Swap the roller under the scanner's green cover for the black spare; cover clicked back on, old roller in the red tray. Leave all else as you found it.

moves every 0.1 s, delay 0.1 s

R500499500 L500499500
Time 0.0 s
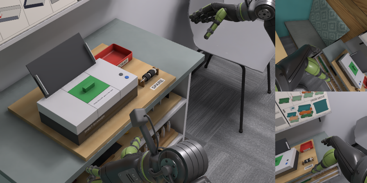C542 R548685541424561477469497595096t515488623i521606624m504606625r487607622l472604602e638719524 L484669387484554582582462542096t515512623i521394624m504394625r487393622l472396602e541686310

B505497496
B516491488
B527485479
B531483476
B526486480
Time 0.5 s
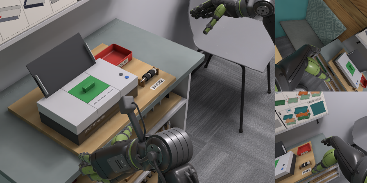C542 R548685550423561481473497596096t515488623i521606624m504606625r487607622l472604602e637719529 L477669398487554583584462538096t515512623i521394624m504394625r487393622l472396602e532686318

B513493490
L506497494
hold
hold
hold
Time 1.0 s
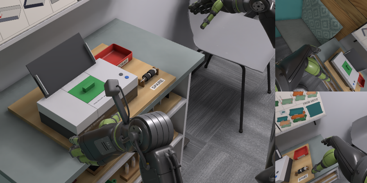C542 R548684555422561483476497597096t515488623i521606624m504606625r487607622l472604602e636719533 L474668405489554583585462536096t515512623i521394624m504394625r487393622l472396602e524686326

R496503504
hold
hold
hold
hold
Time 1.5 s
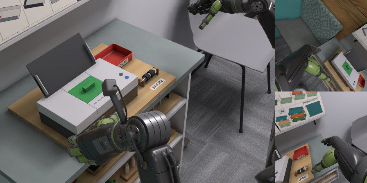C542 R547685556423561482476497597096t515488623i521606624m504606625r487607622l472604602e636719533 L472669407490555583585461536096t515512623i521394624m504394625r487393622l472396602e524686326

hold
Lr500502500
Li501500500m501500500r500520501l501508504
Li502500500r501552487l503537506
Lm502500500r502563458l507561486
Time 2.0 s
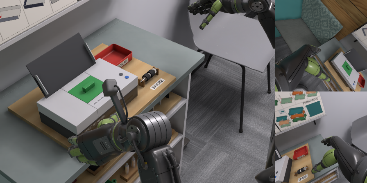C542 R547685556423561482476497597096t515488623i521606624m504606625r487607622l472604602e636719533 L473669407490554583585461536096t515512623i522395624m504394625r487405623l472400605e524686326

Li502500500r502544447l507556457
Lr502516459l505528452
Lr501502485l501504470
Lr500500498l500499493
Lr500500498l500500498
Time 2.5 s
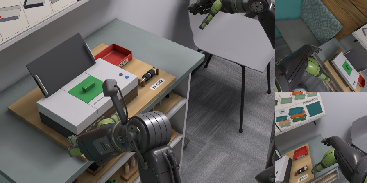C542 R547685556423561482476497597096t515488623i521606624m504606625r487607622l472604602e636719533 L473669407490554583585462536096t515512623i524395624m506394625r490460570l479461562e524686326

Ri499500500m500493500r500499500 Lr500500498l500500498
Ri497500500m500467494r500480501l501492504 Lr500500498l500500498
Ri495500500m501444473r501448487l503463506 Lr500500498
Ri495500500m502448456r502436457l507439486
Rm501470460r502456447l507444457
Rr502484459l505472452
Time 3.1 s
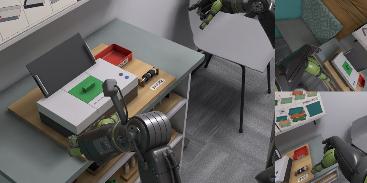C542 R547685556423561482476497597072t515488623i516605624m505545586r489541585l478544591e636719533 L473669407490554583585462536096t515512623i524395624m506394625r490460567l479461560e524686326

Rm501497493r501498485l501495470
Rm501499494r500500498l500501493
Rr500500498l500500498
Rr500501497
hold
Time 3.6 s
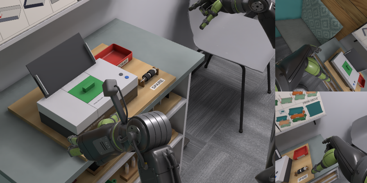C542 R547685556423561482476497597072t515488623i515605624m506543575r490540569l479539561e636719533 L473669407490554583585461536096t515512623i524395624m506394625r490460567l479461560e524686326

Rr500500498l500500499
hold
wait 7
R493499496503499499500t500510502i500484502 L499501506499502502500t500490501i500514501m500511500
R484499493506497498500t500512502i500483502 L498502514497505505500t500488501i500515501m500512500
R476499489508495498500t500512501i500485501 L497503522495507507500t500487501i500513500m500512500
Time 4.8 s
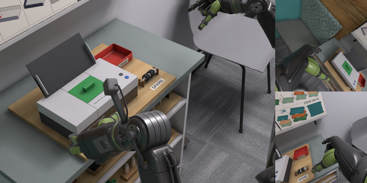C542 R545685555423562483475495597063t515492624i515597625m507543574r490540566l478539560e635718534 L472669408490555583587464534091t515507624i524402626m506399625r490460567l479461560e523687327

R470500486510494497500t500510500i500489500 L496505527494509509500t500488500i500511500m500512500
R464500483513493496500t500509500i500489500 L495506532493511511500t500487500i500512500m500512500
R461500482514493496500t500510500i500489500 L495506534492512512500t500488500i500512500m500512500
R460500480514492496500t500510500i500489500 L496506535492512513500t500488500i500511500m500512500
R459500480515492496500t500509500i500489500 L496506535493512512500t500489500i500510500m500512500
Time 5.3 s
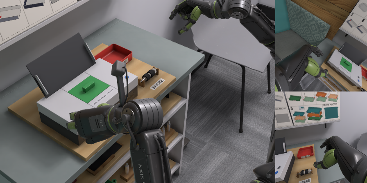C542 R527686547430570489462476590037t515509625i515578626m507543574r490540566l478539560e628711542 L470673424495565576597485520053t515488624i524422625m506418625r490460567l479461560e517689337

R460499480515492496500t500509500i500494500 L496506534493512512500t500490500i500505500m500511500
R461499480514492496500t500509500i500495500 L496506534492511512500t500497500i500504500m500505500
R465499481512493496500t500510500 L496506534492511512500t500497500m500503500
R470499484510494497500t501513497i502483496m500500499r500500499l500500499 L497505534493512512500t500498499i500503499m500502499
R478499488508495498500t500504500i500499500m500501500r500501500l501500500 L497506534493512513500t501484496i499509498m500508497r500500498l500500498
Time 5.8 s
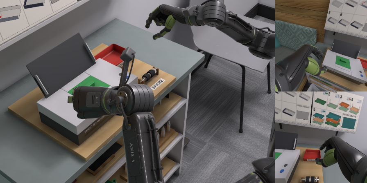C542 R507687537437577498448459575018t515522625i515568626m507543574r490540566l478539560e608706545 L467677443495574567600508498034t515479624i524430626m506429625r490460567l479461560e511690350

R485499491506496499500 L497506535493512513500t500495499i500503499m500503499r500500499l500500499
R493499495t499498501 L497506535492512512500t501487497i499506499m500506498r500500497l500499498
L496507535492512511500t499507502i500495501m500496502r500500501l500500501
R501499499500500500500 L496509537491512510500
Rr500499500 L495511538489512508500e492488530
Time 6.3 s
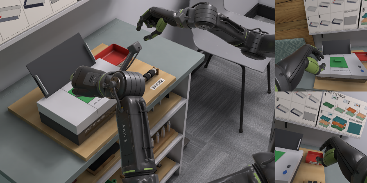C542 R501687534438578501444455569015t515526625i515567626m507544574r490541566l479539560e601706544 L464682462493583556592527472020t515469623i523434624m506434624r490460565l479461559e507689363

L494513537487511506500t500504501
L494515536486510503500m500499500
L494517535485509500500
L493517533484508499500
L494516528485506497500
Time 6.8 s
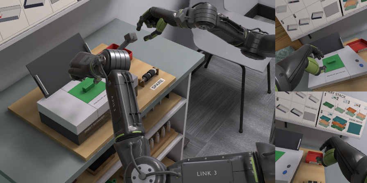C542 R501687534438579501444455569015t515526624i515568626m507544574r490540566l479539560e601706544 L460692482497594533583521448030t515476624i523431625m506430625r490460566l478461560e503682382

L495514522488504496500
L497511515491502497500
L498507509493501498500
L499503504
hold
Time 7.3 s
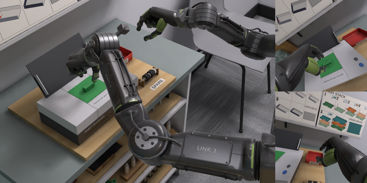C542 R501687535438579501444455569015t515526624i515568626m507544574r490540566l479539560e601706544 L458698491504599514580505440030t515476624i523431625m506430625r490460566l478461560e505674401

hold
L501498498500500500500
hold
hold
hold
R501498499 L501498498
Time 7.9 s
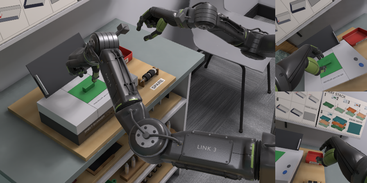C542 R501687534438578501444455569015t515526624i515568626m507544574r490540566l479539560e601706544 L458699491504599514580505440031t515476624i523431625m506430625r490460566l478461560e505673402

R502498498
L501498498
L501498498
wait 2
L500508501
L499517503
